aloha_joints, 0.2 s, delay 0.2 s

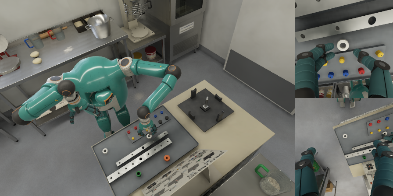R joints 111 48 -51 102 115 -114 -3, 366 -71 327, 0 0 -100, 0 100 0, 126, tips 0 -75 146, 12 74 147, -12 74 147. L joints 92 73 -84 116 -87 76 -27, 418 232 54, 0 1 -100, 1 -100 -1, 43, tips 0 30 146, 12 -30 147, -12 -29 146. Torso joints 474. Base. Camera 999 162 1099, -64 11 -76, 29 95 -10
[1.603, 1.266, -1.473, 2.017, -1.523, 1.334, -0.470, 0.34, 0.000, 0.030, 0.146, 0.012, -0.030, 0.147, -0.012, -0.029, 0.146, 1.942, 0.835, -0.887, 1.775, 2.000, -1.983, -0.051, 1.00, 0.000, -0.075, 0.146, 0.012, 0.074, 0.147, -0.012, 0.074, 0.147, 0.474, 0.000, 0.000, 0.000]

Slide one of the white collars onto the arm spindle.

[1.597, 1.267, -1.474, 2.019, -1.529, 1.327, -0.468, 0.34, 0.000, 0.030, 0.146, 0.012, -0.030, 0.147, -0.012, -0.029, 0.146, 1.942, 0.835, -0.887, 1.774, 2.000, -1.983, -0.051, 1.00, 0.000, -0.075, 0.146, 0.012, 0.074, 0.147, -0.012, 0.074, 0.147, 0.474, 0.000, 0.000, 0.000]
